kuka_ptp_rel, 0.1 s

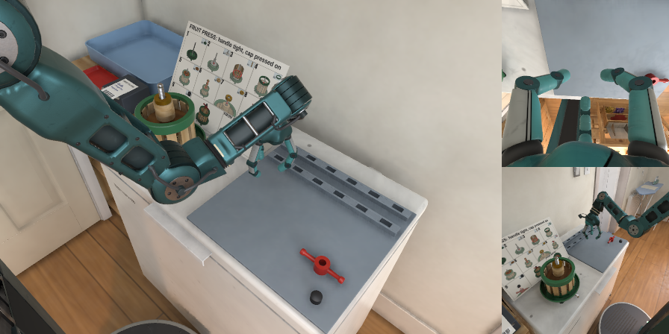R joints 4 23 89 39 -103 114, 503 37 154, -5 -1 -100, -25 -97 3, 55, tips 0 -36 152, 31 18 152, -31 18 152. Torso joints 839. Base. Camera 88 -459 789, 42 57 -71, 81 -59 1

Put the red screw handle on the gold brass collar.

PTP_REL {A1 3.67, A2 0.37, A3 -2.48, A4 0.45, A5 -0.17, A6 -3.92}
GRIP(54.9)
